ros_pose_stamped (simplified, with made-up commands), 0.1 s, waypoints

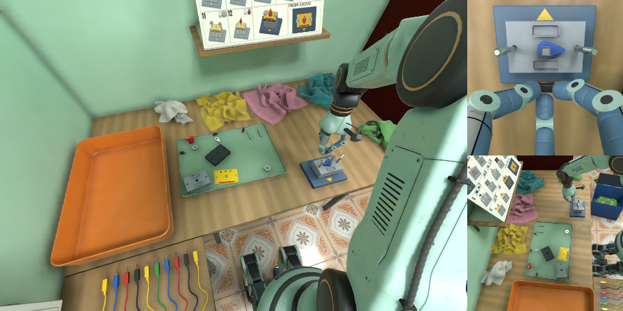R 379 -200 96, -21 -1 -98, 41 91 -10, 6, tips 0 -13 147, 13 9 147, -4 2 145. Base. Camera 47 197 633, 55 -10 -83, -18 -98 0
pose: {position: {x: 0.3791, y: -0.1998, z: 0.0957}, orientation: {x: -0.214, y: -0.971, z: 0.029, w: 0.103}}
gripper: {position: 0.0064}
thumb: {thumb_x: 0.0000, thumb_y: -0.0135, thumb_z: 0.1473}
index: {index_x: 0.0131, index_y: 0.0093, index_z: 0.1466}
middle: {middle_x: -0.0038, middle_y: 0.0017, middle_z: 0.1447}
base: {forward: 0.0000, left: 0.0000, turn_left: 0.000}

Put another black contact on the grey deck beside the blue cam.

pose: {position: {x: 0.3798, y: -0.1993, z: 0.0971}, orientation: {x: -0.216, y: -0.971, z: 0.030, w: 0.100}}
gripper: {position: 0.0000}
thumb: {thumb_x: 0.0000, thumb_y: -0.0099, thumb_z: 0.1459}
index: {index_x: 0.0099, index_y: 0.0058, index_z: 0.1451}
middle: {middle_x: -0.0038, middle_y: 0.0016, middle_z: 0.1446}
base: {forward: 0.0000, left: 0.0003, turn_left: 0.000}
